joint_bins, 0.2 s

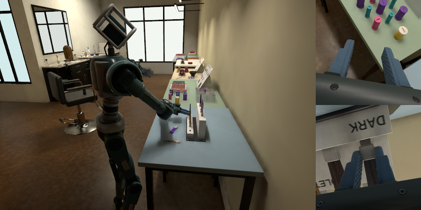R joints 44 3 -84 74 -25 -100 -75, 543 -57 67, 82 -50 -29, 53 85 2, 21. L joints -13 49 33 134 37 -84 -150, 413 462 268, 74 27 -62, 34 -94 0, 44. Torso joints 499. Base. Camera -149 -1133 619, 36 86 -36, 92 -39 -2

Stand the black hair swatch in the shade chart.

127 126 127 123 127 130 130 23 128 128 128 128 128 128 128 102 128 128 128 128
